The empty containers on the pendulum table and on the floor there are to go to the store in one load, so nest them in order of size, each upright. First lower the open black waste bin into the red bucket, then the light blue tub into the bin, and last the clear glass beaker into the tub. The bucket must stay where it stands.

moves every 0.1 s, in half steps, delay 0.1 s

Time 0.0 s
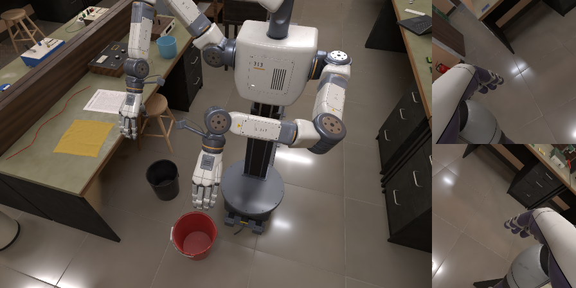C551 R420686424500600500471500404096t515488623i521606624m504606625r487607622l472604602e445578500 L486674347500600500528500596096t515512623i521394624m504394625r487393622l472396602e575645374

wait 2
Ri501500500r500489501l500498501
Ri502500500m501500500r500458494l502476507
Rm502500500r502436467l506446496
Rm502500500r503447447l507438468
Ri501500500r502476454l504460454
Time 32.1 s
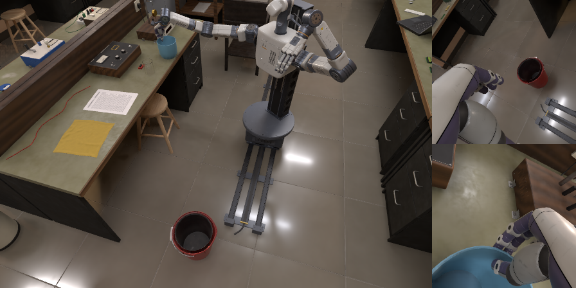C551 R388753718505600495430507571003t515537625i524556626m506554626r490540566l479539559e479735717 L580683522500600500577500564096t515512623i521394624m504394625r487393622l472396602e654695525

Rt499505500i500495500m500498499
Rt500509497i499496498m499495497
Rt503524489i497490495m499487493r500500497l500501498
Rt505537478i496484491m498480488l501500497
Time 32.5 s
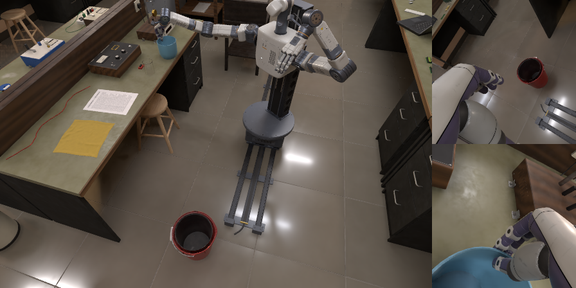C551 R388753718505600495430507571000t515540625i524553625m506552626r490540566l479539559e479735717 L580683522500600500577500564096t515512623i521394624m504394625r487393622l472396602e654695525

Rt504531483i497486493m498483490r500500497
R500496500t503527486i499487494m496485491r500500497l501500497
R501476502r500500497
R503452501l500500498
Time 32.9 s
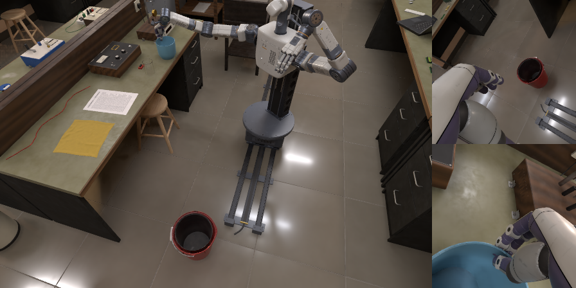C551 R388752719505600495430507571000t517541624i525552625m507551625r490540562l479539556e479735717 L580683522500600500577500564096t515512623i521394624m504394625r487393622l472396602e654695525

R514436495i496489495r500500497l500500498
R529434489t502530484i495488494l500500498
R558450482502496499500t502534481i495486493m496484489r500501497l500501498
R584472478502492499500t503537478i495484491m496482488l500501498
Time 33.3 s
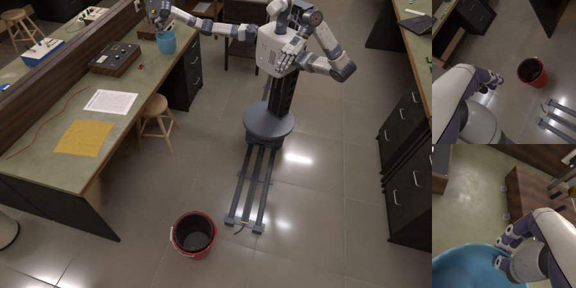C551 R393740717504600495430507571000t517541624i523552625m508551625r490540559l479539553e478731716 L580683521500600500577500564096t515512623i521394624m504394625r487393622l472396602e654695525

R602494475499488498500t504538477i496482491m496481488e544524588
R607506472499484498500i495483491r499501499l500501499
R606518467499482498500i494485493
R599528460498482497500i495483491l500501499
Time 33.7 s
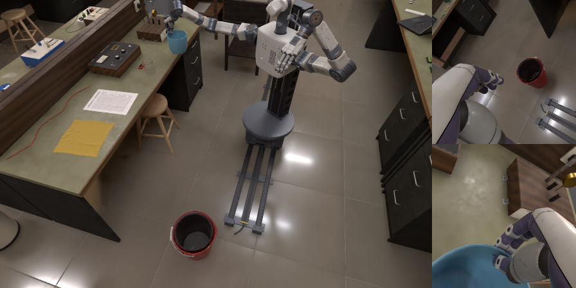C551 R413739711504600497423505564000t516541624i523552624m507551625r490541557l478541552e487735732 L580683522500600500577500564096t515512623i521394624m504394625r487393622l472396602e654695525

R585544451498482497500r500501499
R569560442498480497500i499479489
R552574435498482497500t503537478i496481490r500502499
R535582432498482497500
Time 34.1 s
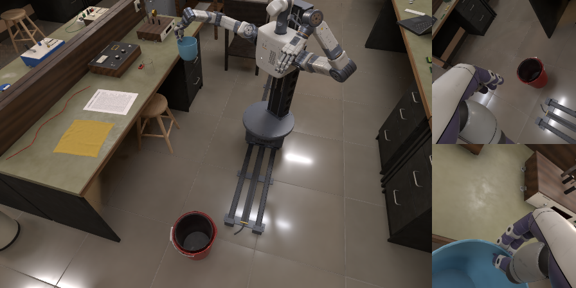C551 R430749701505600497416506553000t517542624i524553625m507550625r490542556l478541551e499730747 L580683522500600500577500564096t515512623i521394624m504394625r487393622l472396602e654695525

R524588430498482497500
R520588430499484498500i495483492
R520586430499484498500
R520588430499484498500
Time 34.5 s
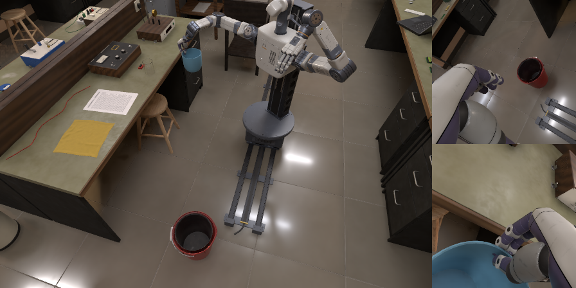C551 R435767686506600498410506543000t517542624i524553625m507550625r490543556l478541551e498731747 L580683522500600500577500564096t515512623i521394624m504394625r487393622l472396602e654695525

R519584433498484501500
R520586430498484501500i496482491
R519584433499484498500
R521586432499484498500e486554466
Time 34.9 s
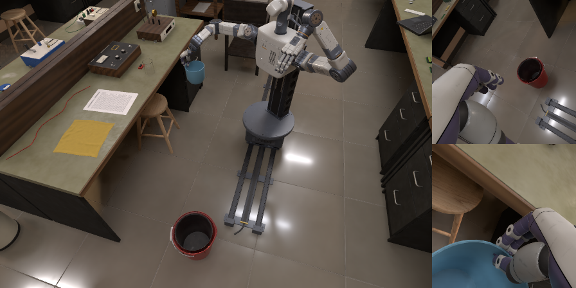C551 R439785671506600498405507532000t517542624i523553625m507550625r490543556l478541551e495742741 L580683522500600500577500564096t515512623i521394624m504394625r487393622l472396602e654695525

R519584433500484500500
R520582430498484501500
R521584432500484500500
R519582436500484500500
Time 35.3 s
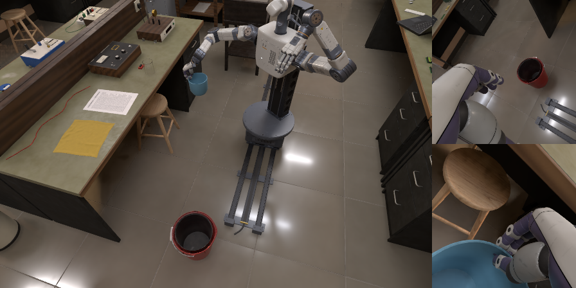C551 R443803657507600499402507521000t517542624i523553625m507550625r490543556l478541551e492754733 L580683522500600500577500564096t515512623i521394624m504394625r487393622l472396602e654695525

R517572444500486500500
R514554456498490501500
R509530474
hold
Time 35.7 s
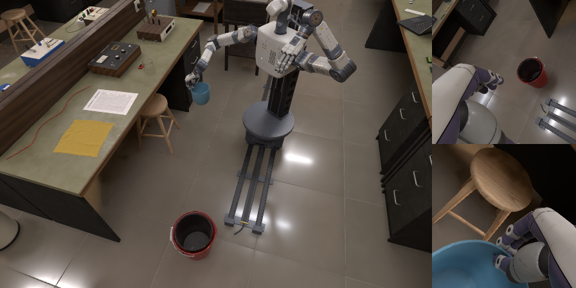C551 R446817646507600499401507512000t517542624i523553625m507550625r490543556l478541551e492765725 L580683522500600500577500564096t515512623i521394624m504394625r487393622l472396602e654695525

R500500500
Rt502537478
hold
B503502502
B508505506
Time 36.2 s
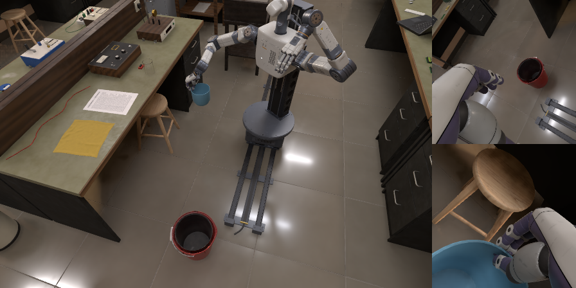C551 R446817646507600499401507512000t516542624i523553625m507550625r490543556l478541551e492766724 L580683522500600500577500564096t515512623i521394624m504394625r487393622l472396602e654695525

B514509510
B519513514
B525517518
B531520522
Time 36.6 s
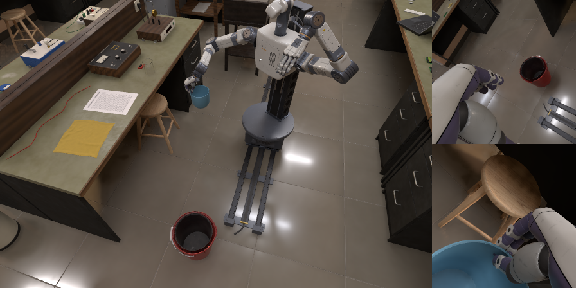C551 R445817636507600499401507509000t516542624i523553625m507550625r490543556l478541551e488766715 L582683515500600500575500566096t515512623i521394624m504394625r487393622l472396602e656695521

B537522525
B542524528
B546526531
Rt501537478 B551527534
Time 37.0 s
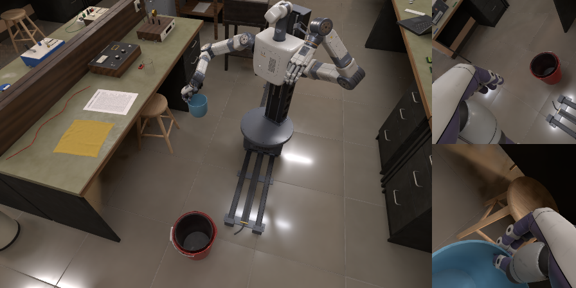C551 R441817608507600500400507502000t516542624i523553625m507550625r490543556l478541551e479766690 L586683497500600500571500571096t515512623i521394624m504394625r487393622l472396602e660695508

B556528537
B560529539
B564528540
B568527542
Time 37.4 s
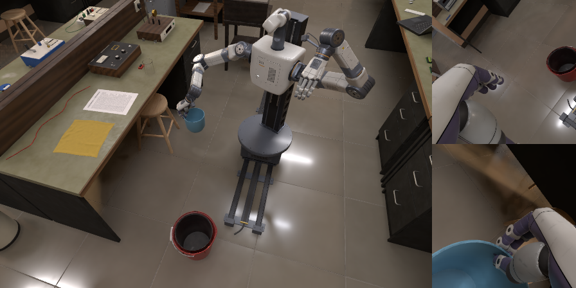C551 R437817566507600501401507492000t516542624i523553625m507550625r490543556l478541551e466766652 L593683471500600500563500578096t515512623i521394624m504394625r487393622l472396602e665695490

B569525543
B571524544
B572522543
B573519543
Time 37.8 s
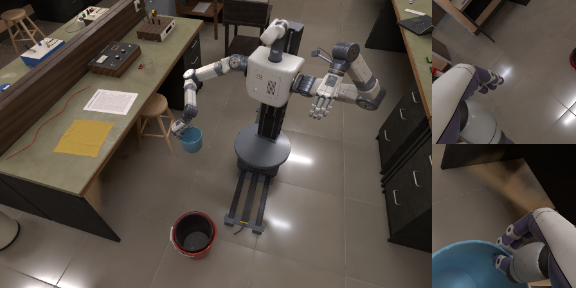C551 R434817517507600502402507479000t516542624i523553625m507550625r490543556l478541551e452766606 L601683443500600500552500585096t515512623i521394624m504394625r487393622l472396602e670695470

B571516542
B568514540
B566511539
B564508538
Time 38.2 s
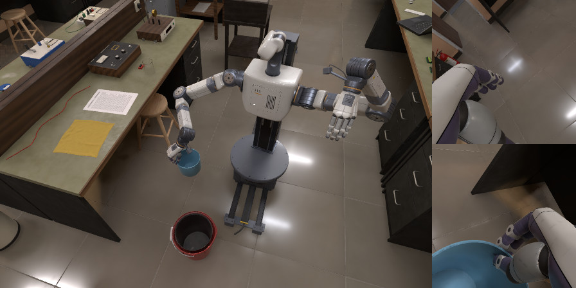C551 R433817470506600503406507467000t516542624i523553625m507550625r490543556l478541551e440766560 L608683416500600500542500591096t515512623i521394624m504394625r487393622l472396602e674695452

B560506536
B555504532
Rt500536478i496483491 B550503529
B544502526
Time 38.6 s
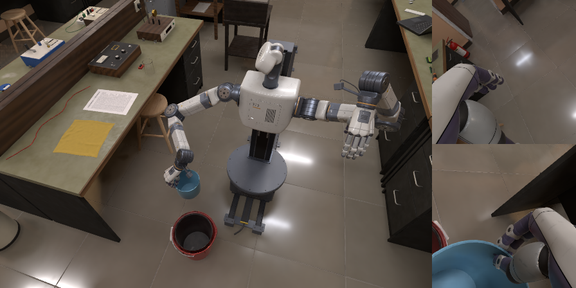C551 R435817430506600503410507458000t516542624i523553625m507550625r490543556l478541551e432766521 L614683396500600500532500595096t515512623i521394624m504394625r487393622l472396602e675695438

B538500523
Rt500537478i495487494 B532499520
B525499516
B518500511
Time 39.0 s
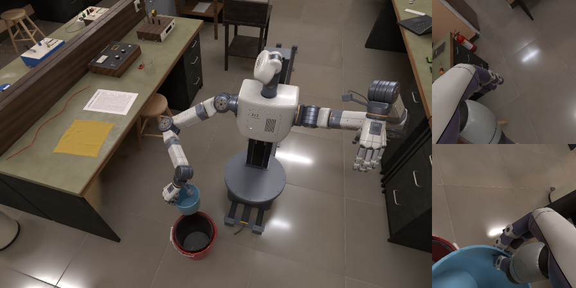C551 R437817405506600504413507451000t515541624i525551624m507550625r490543556l478541551e428766495 L618683383500600500525500597096t515512623i521394624m504394625r487393622l472396602e676695430

Ri497483491 B512500507
hold
hold
Ri499481490
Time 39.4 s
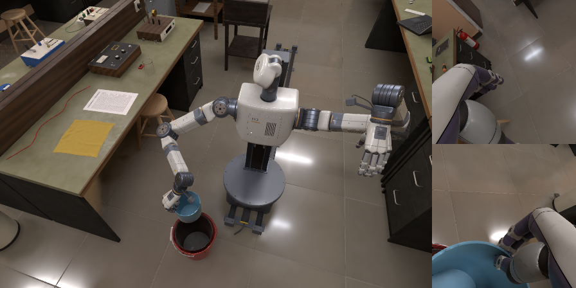C551 R438817397506600504414507449000t515541624i520553624m506550625r490543556l478541551e426766487 L620683379500600500523500597096t515512623i521394624m504394625r487393622l472396602e676695427

hold
hold
Ri498483491m498481487
hold
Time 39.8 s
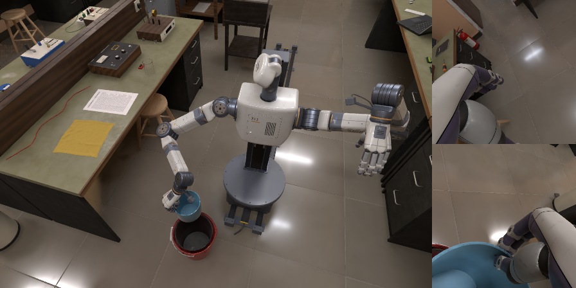C551 R438817397506600503414507449000t515541624i521552624m506550625r490543556l478541551e427766487 L620683380500600500523500597096t515512623i521394624m504394625r487393622l472396602e676695428

hold
Ri497485493
hold
Ri496487494
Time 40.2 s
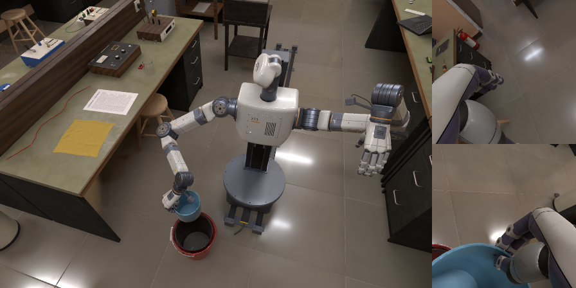C551 R438817397506600503414507449000t515541624i524551624m506550625r490543556l478541551e426766487 L620683380500600500523500597096t515512623i521394624m504394625r487393622l472396602e676695428

R500502500i494492496 L500502500
R500510500e500512500 L500512500e500512500
R500524500t502537478i495488494e500526500 L500524500e500526500
R500538500i496485493e500538500 L500538500e500538500
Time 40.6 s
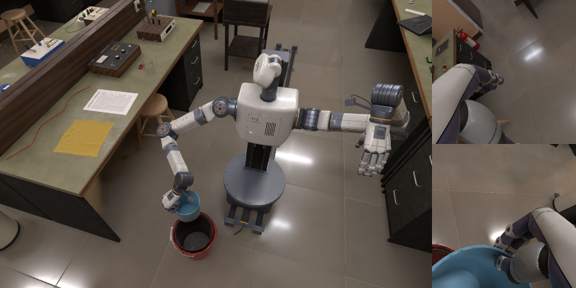C551 R438818397506600503414507449000t514542623i524552625m506551625r490543556l478541551e427767487 L620684380500600500523500597096t515512623i521394624m504394625r487393622l472396602e677696428

R500548500e500544500 L500548500e503546501
R500554500e501548502 L500556500e504552502
R500552500i494491496e500546500 L500552500e503548501
R500546500e500544500 L500546500e500546500
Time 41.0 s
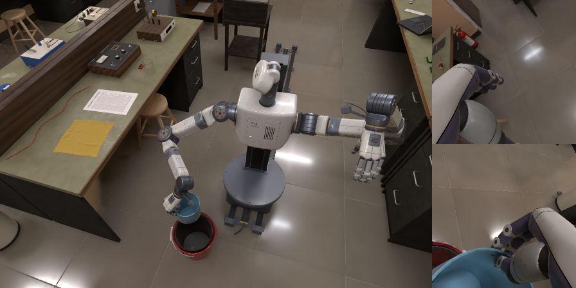C551 R438828397506600503414507449000t514541623i528550624m506551625r490543556l478541551e427776487 L620694380500600500523500597096t515512623i521394624m504394625r487393622l472396602e677705428

R500540500e500544500 L500540500e499542498
R500540500t503536479i494487494e500544500 L500540500e499542498
R502540499e500542500 L500540500e500540500
R500540500i495485492e500540500 L500542500e500540500
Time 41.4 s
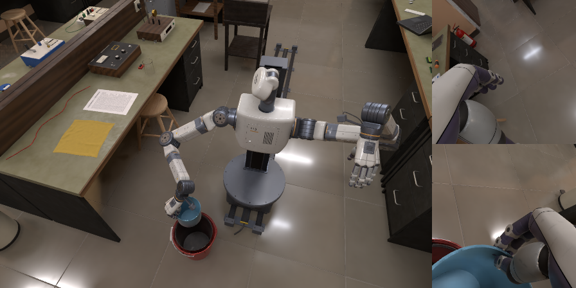C551 R438837397506600503414507449000t514542623i524552625m506551625r490543556l478541551e427785487 L620703380500600500523500597096t515512623i521394624m504394625r487393622l472396602e677715428

R500540500i497482491e500540500 L500542500e500542500
R500542500i498480490e500540500 L500542500e500542500
R500540500i500479489e500540500 L500540500e500540500
R500538500i497482491e500540500 L500538500e500538500
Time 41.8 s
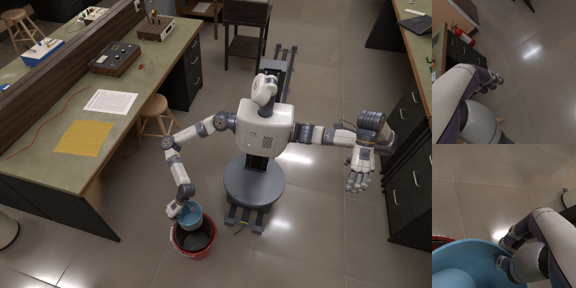C551 R438846397506600503414507449000t515542623i522553625m506550625r490543556l478541551e427794487 L620712380500600500523500597096t515512623i521394624m504394625r487393622l472396602e677724428

R501534502t502537478i496485492e498538501 L501532502e497536499
R500522500e497530499 L500522500e494528499
hold
R500500500i495488494
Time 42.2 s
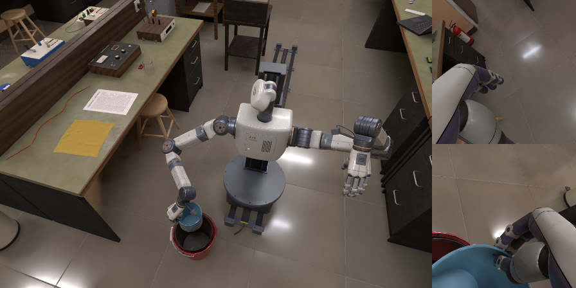C551 R438853397506600503414507449000t515541624i525551624m506551625r490543556l478541551e427802487 L620719380500600500523500597096t515512623i521394624m504394625r487393622l472396602e677731428

hold
hold
Ri495486493
R505512497500498500500
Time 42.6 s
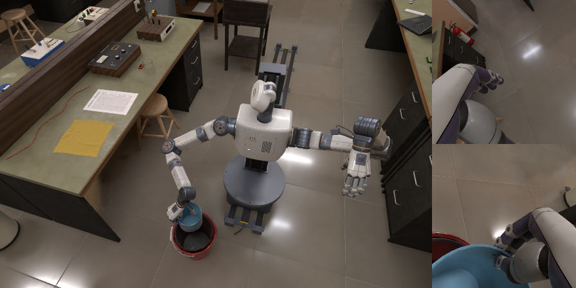C551 R438853397506600503414507449000t515541623i525552624m506551625r490543556l478541551e426802487 L620719380500600500523500597096t515512623i521394624m504394625r487393622l472396602e676731427

R517542486500494500500
R528576478502492499500i496484492
R528600478502492499500
R522610487500494500500
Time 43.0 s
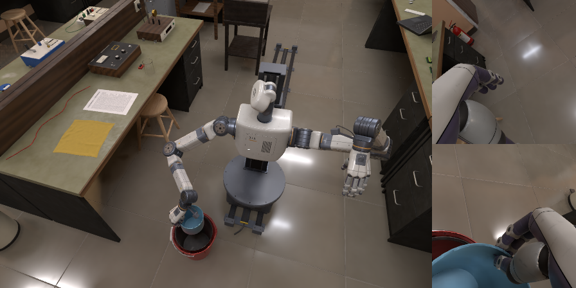C551 R441861395506600504416507446000t515542623i523552624m506551625r490543556l478541551e429806485 L620719380500600500523500597096t515512623i521394624m504394625r487393622l472396602e676731428

R514610495i495486493
R508608502e527536496
R504592502
R502570503i498482491
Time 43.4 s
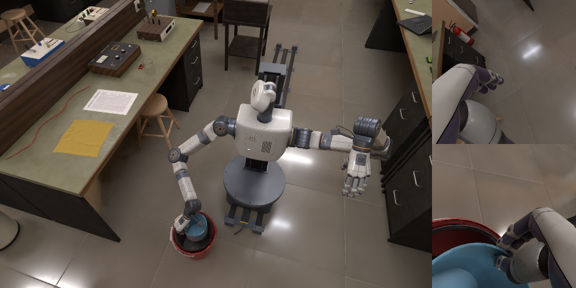C551 R444884393506600505417507444000t515542623i521553624m506551625r490543556l478541551e436816483 L620719380500600500523500597096t515512623i521394624m504394625r487393622l472396602e676731427

R501536502i499480490
R500510500499498498500
Ri497482491
R500498500500500500500
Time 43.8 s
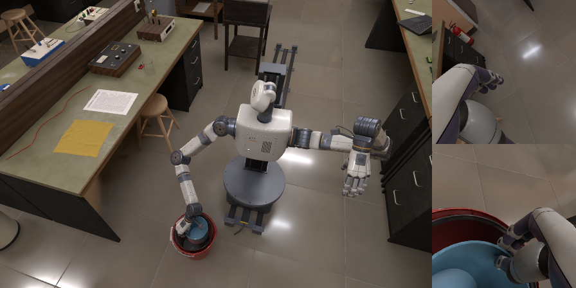C551 R445893393506600504418507444000t515542623i522553624m506550625r490543556l478541551e439819482 L620719380500600500523500597096t515512623i521394624m504394625r487393622l472396602e676731427

R500500500
Ri496484492
R499510503
R500544507
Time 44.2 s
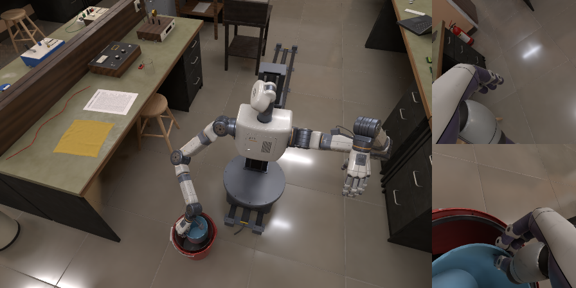C551 R445893393506600504418507444000t515542623i523552624m506551625r490543556l478541551e438819482 L620719380500600500523500597096t515512623i521394624m504394625r487393622l472396602e676731427

R501578512i498481490
R501596512
R501596509
R501594504i496485493e540530480
